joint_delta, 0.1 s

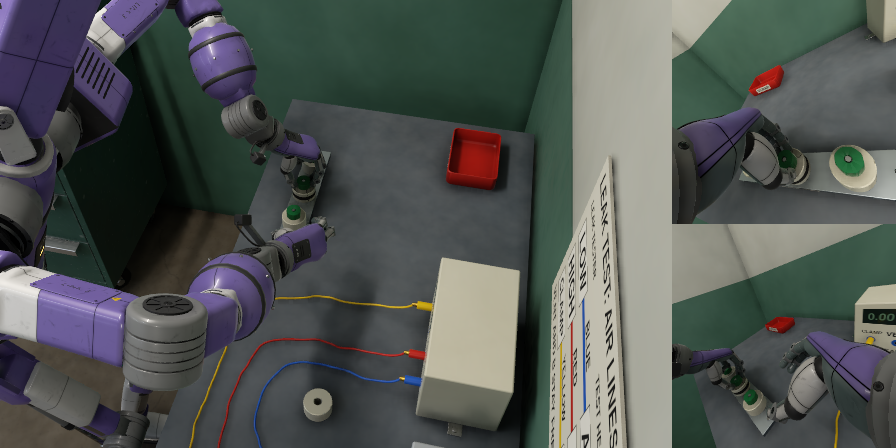R joints 127 21 -130 108 164 17 -1, 467 124 935, -24 73 -64, 95 31 0, 57, tips 15 11 124, 24 83 126, 6 83 125, -10 40 67. L joints -32 117 22 124 -149 52 -71, 456 322 857, 0 -1 -100, -93 -36 0, 22, tips 15 -28 124, 24 -64 125, 6 -64 125, -10 -41 64. Torso joints 422. Base. Camera 590 -684 1937, -4 64 -77, 100 7 0

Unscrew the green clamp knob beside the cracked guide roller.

R500500500500500500500501t500500500i500500500m500500500r500500500 L424585591479633679722485t503476492i498511496m500511495r500500497 B500500500
